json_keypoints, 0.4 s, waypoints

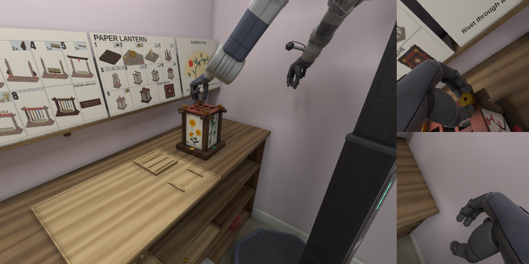R 303 -198 328, 0 0 -100, 83 -56 0, 34, tips 15 23 125, 24 71 126, 6 71 125, -10 40 67, -21 39 60. L 567 158 232, -1 0 -100, -92 -39 1, 17, tips 15 -30 124, 24 -63 126, 6 -62 124, -9 -41 58, -21 -41 52. Base. Camera -255 693 498, 76 -49 -41, -53 -85 3
{"right": {"points": [302.5, -197.7, 447.9, 280.4, -183.0, 327.8, 325.0, -213.0, 327.9], "thumb": [14.9, 22.6, 124.6], "index": [23.8, 71.3, 125.5], "middle": [6.3, 71.2, 125.1], "ring": [-9.8, 40.2, 66.6], "little": [-21.2, 39.2, 59.9]}, "left": {"points": [568.2, 158.4, 352.4, 550.0, 151.1, 232.5, 584.2, 165.7, 232.2], "thumb": [15.2, -30.3, 124.4], "index": [23.8, -62.8, 125.7], "middle": [6.0, -62.0, 124.5], "ring": [-9.5, -40.8, 57.6], "little": [-21.4, -40.6, 52.1]}, "base": [0.0, 0.0, 0.000]}

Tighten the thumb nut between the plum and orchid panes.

{"right": {"points": [302.7, -197.9, 447.7, 280.6, -183.2, 327.6, 325.2, -213.3, 327.8], "thumb": [15.0, 22.8, 124.6], "index": [23.7, 70.9, 125.5], "middle": [6.3, 70.7, 125.0], "ring": [-9.9, 41.1, 66.1], "little": [-21.3, 39.1, 59.7]}, "left": {"points": [568.6, 157.2, 352.3, 557.2, 161.5, 232.4, 577.7, 153.3, 232.2], "thumb": [17.3, -45.4, 119.4], "index": [22.2, -52.6, 122.4], "middle": [5.6, -57.1, 122.7], "ring": [-10.3, -42.5, 56.3], "little": [-21.4, -41.6, 51.1]}}
